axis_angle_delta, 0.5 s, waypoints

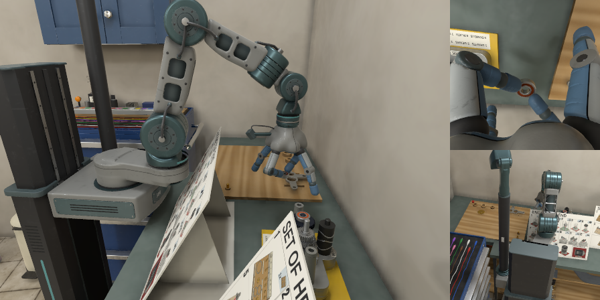R 538 13 936, 0 0 -100, 63 78 0, 22, tips 0 -20 128, 103 0 154, 0 21 128, -98 0 156. Base. Camera 447 -700 1292, -10 93 -36, 99 11 0

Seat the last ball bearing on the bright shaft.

position: 1.8 -12.7 1.7; rotation: -0.07 0.01 -1.00 4.7; gripper: 0.7; thumb: 0.0 0.6 -0.5; index: 0.0 0.0 0.0; middle: 0.0 -1.1 -1.0; ring: 0.0 0.0 0.0
